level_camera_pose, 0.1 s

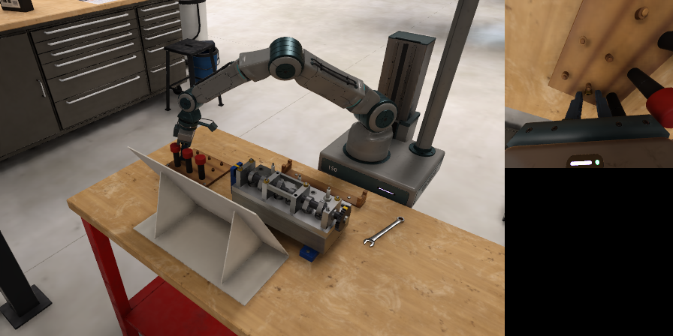R -249 755 1140, -21 98 0, -3 -1 -100, 24. Base. Camera 783, 0 58 81, 100 0 0
R438689535479598500497499400024 B500500500

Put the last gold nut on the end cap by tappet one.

R438689535479598500497499400000
